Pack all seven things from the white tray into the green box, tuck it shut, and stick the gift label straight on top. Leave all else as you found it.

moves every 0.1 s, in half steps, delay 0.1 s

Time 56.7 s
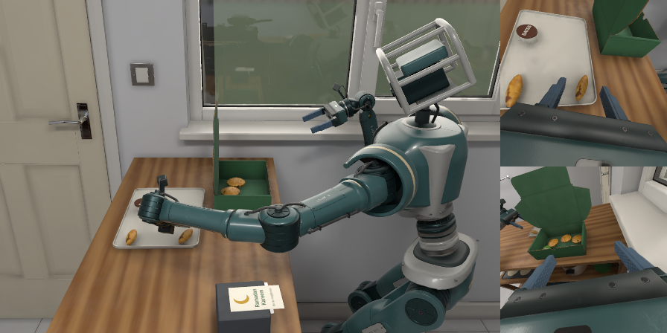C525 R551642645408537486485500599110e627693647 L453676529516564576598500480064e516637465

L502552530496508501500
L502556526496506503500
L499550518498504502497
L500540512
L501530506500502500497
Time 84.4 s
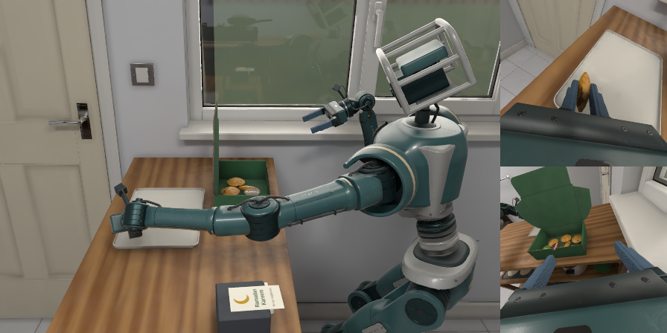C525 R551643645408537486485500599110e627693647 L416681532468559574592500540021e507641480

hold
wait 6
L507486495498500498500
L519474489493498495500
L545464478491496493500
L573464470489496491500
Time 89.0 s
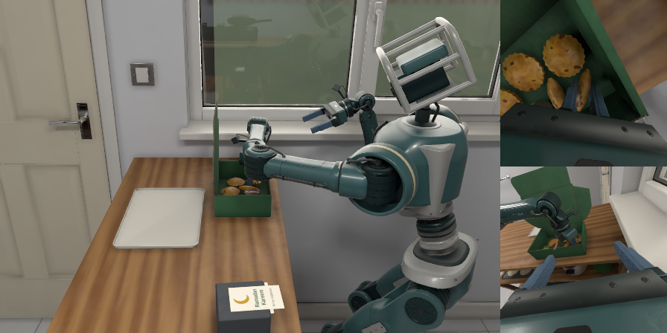C525 R551643645408537486485500599110e628693646 L503691620493600507572500569023e508634541

hold
hold
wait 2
L500484500
L500464500
L500434500502500502500
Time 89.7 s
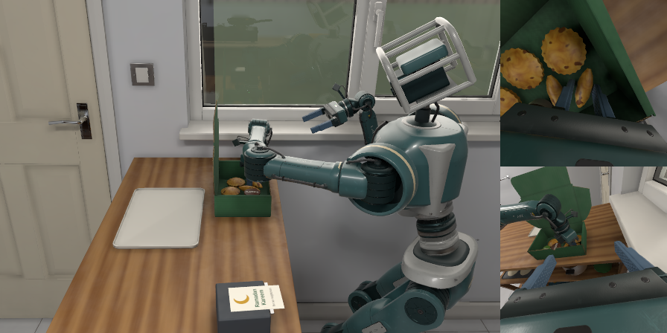C525 R551643645408537486485500599110e628693646 L504691619494600506572500569034e508634541

L502416498505500503500
L505416495512500510500
L511432488521500519500
L512448488528500524500
L512458486528500526500
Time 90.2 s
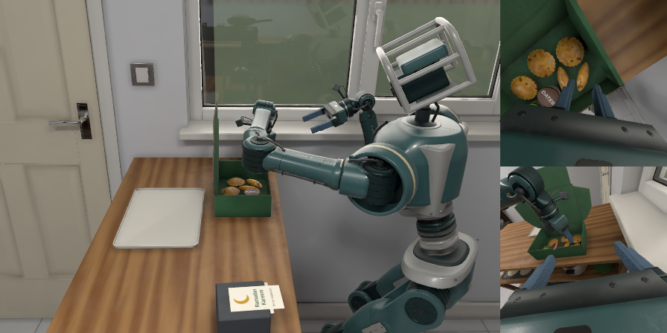C525 R551643645408537486485500599110e628693646 L505673618486598514572500569034e506625536

L512464488528500526500
L514466488528500526500
L512470488525500523500
L511476490519500518500
L505486495512500511500
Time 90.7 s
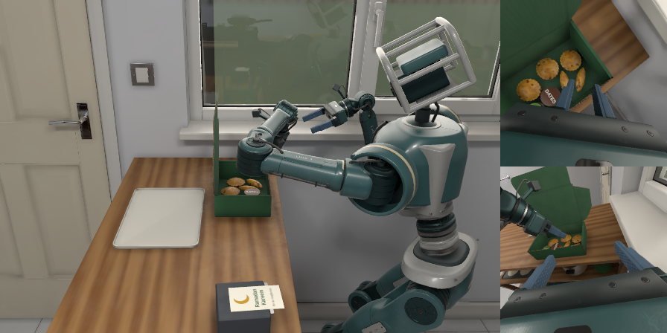C525 R551642645408537486485500599110e628693646 L508663615464585538572500569034e503622524

hold
hold
hold
R500498500 L500498500
R500488500 L500488500e502482502
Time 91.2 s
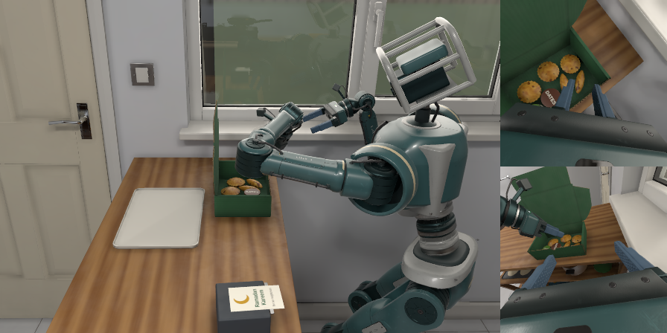C525 R551642645408537486485500599110e628693646 L509661614460582542572500569034e503621522

R500476500e496478503 L500476500e502468500
R500464500e498464500 L500462500e500460502
R500454500e498456502 L500456500e500456502
R500446500e495448507 L500446500e500452502
R500446500e495448507 L500446500e500452502
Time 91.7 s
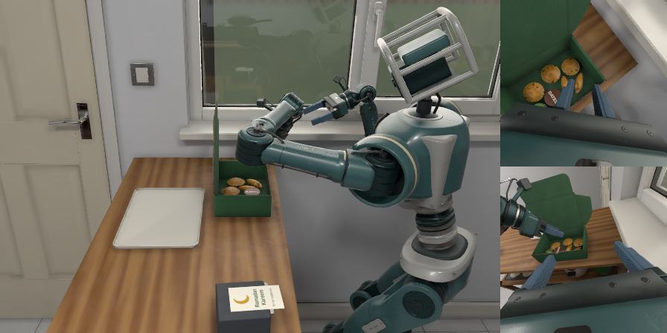C525 R551632645408537486485500599110e627683647 L509651614460582542572500569034e503611522

R500452500e498454502 L500452500e500454500
R500458500e502458500 L500458500e500456500
R500458500e502458498 L500458500e500456500
R500456500e502456498 L500456500e500454500
R500454500e500454500 L500454500e500454500
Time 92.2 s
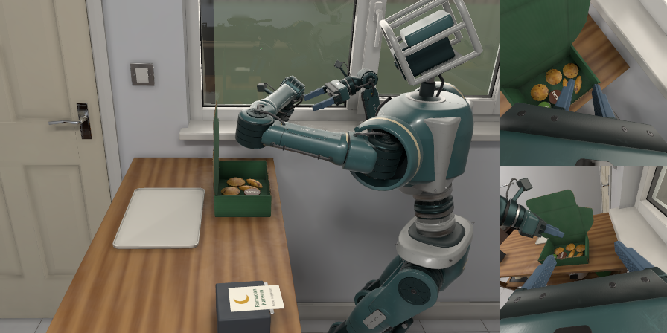C525 R551621645408537486485500599110e626673648 L509640614460582542572500569034e503602522

R500456500e500456500 L500454500e500456500
R500458500e500458500 L500456500e500456500
R500458500e500458498 L500458500e500458500
R500456500e500456500 L500458500e500456502
R500456500e500456500 L500456500e500456502
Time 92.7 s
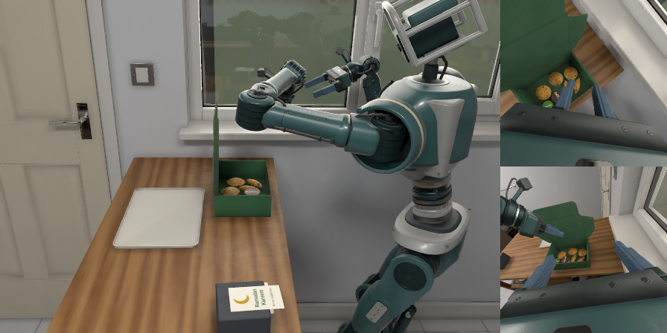C525 R551610645408537486485500599110e626662648 L509628614460582542572500569034e503590522

R500458500e502458500 L500456500e500456500
R500462500e504462497 L500462500e500460500
R500468500e507466493 L500470500e500464500
R500482500e507478491 L500482500e500476500
hold
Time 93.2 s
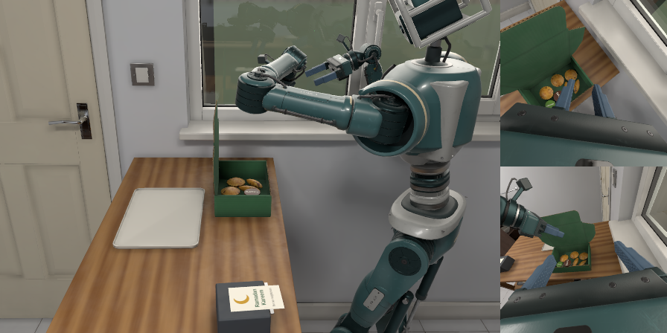C525 R551600645408537486485500599110e627651647 L509618614460582542572500569034e503579522

R500500500
hold
hold
hold
B500500502
B500500510
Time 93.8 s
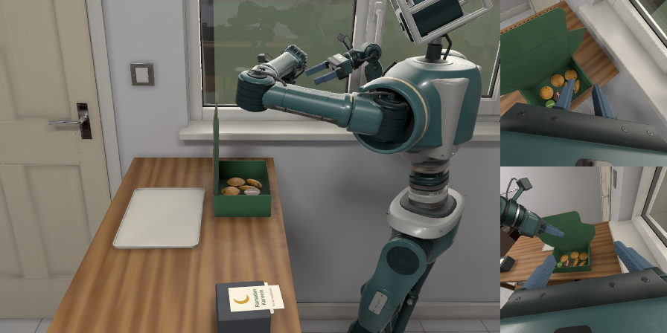C525 R551600645408537486485500599110e627650646 L509618614460582542572500569034e503578522

B499501522
B499501536
B499501548
B500501559
B499501568
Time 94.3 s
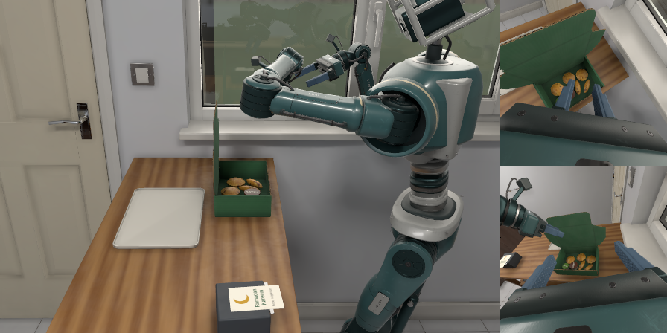C525 R538600633411537473472500596110e614650645 L501618597455582536562500579034e508578505

B499501573
B499501577
B499501579
B499501579
B499501575
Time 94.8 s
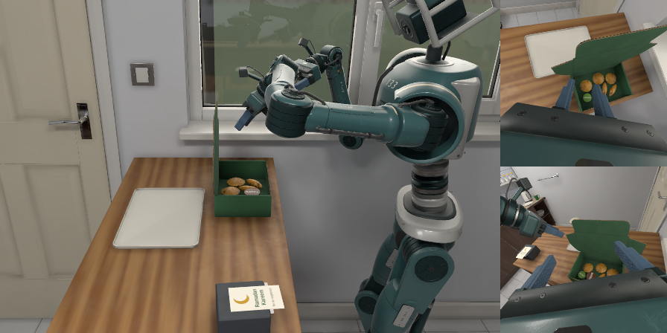C525 R520600609420537452449500586110e593650641 L492618565447582524541500591034e520578480

B499501568
B499501560
B499501550
B499500538
B500500526
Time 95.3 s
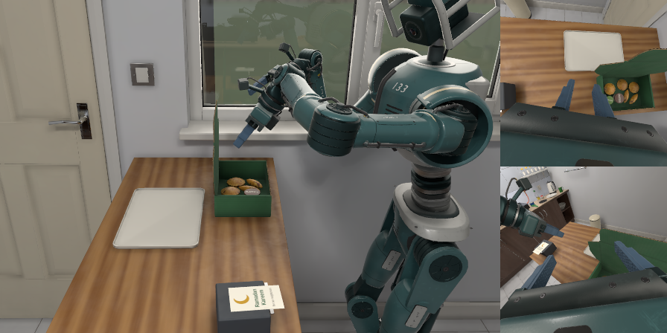C525 R509600583434537435430500572110e570650629 L492618533443582511518500598034e542578455

B500500513
hold
hold
hold
hold
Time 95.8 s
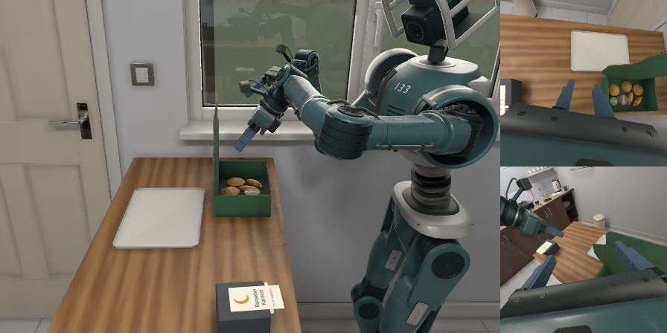C525 R508600580435537434429500570110e568650628 L493618530443582509516500599034e544578453

hold
E495501
E476505
E446511
E411517
E382523
E364526
